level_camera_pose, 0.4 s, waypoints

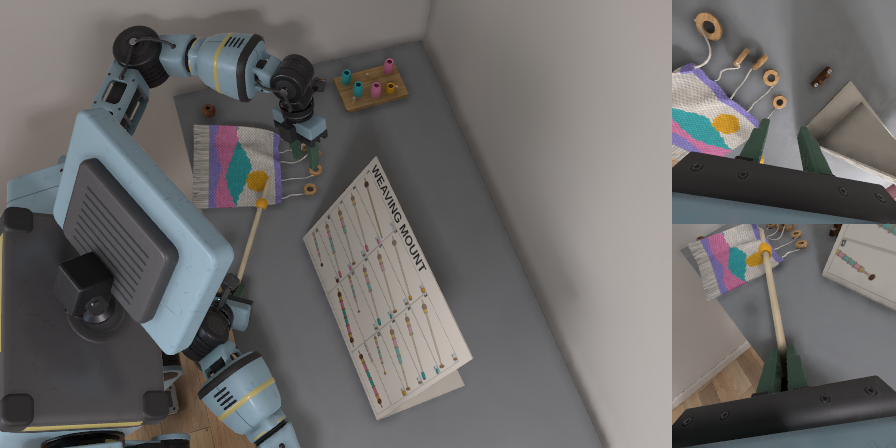R -162 1405 520, 17 70 69, 97 -1 -24, 9. L -22 1325 792, 12 95 -28, 71 -28 -64, 40. Base. Camera 1440, 3 90 43, 100 -3 0
R460851380517570569597499476009 L494831448512595472571472436040 B500500500

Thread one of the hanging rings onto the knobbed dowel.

R457852376512571570599499484000 L495833448526596498566480428040
